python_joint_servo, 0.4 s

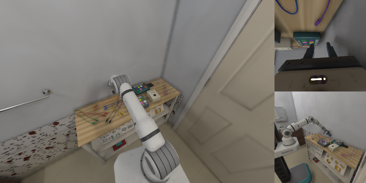R joints -12 66 65 -65 54 -64, 816 -5 100, 38 -67 -64, 87 49 0, 42. Torso joints 536. Base. Head -18 43. Camera 3 124 793, 69 -23 -68, -31 -95 0
arm.servo_j([-0.210, 1.149, 1.127, -1.132, 0.938, -1.119])
arm.gripper.move(0.042)
torso.move(0.536)
base.move(0.000, 0.000, 0.000)
head.move(-0.318, 0.754)

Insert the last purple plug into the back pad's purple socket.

arm.servo_j([-0.191, 1.168, 1.106, -1.045, 0.889, -1.195])
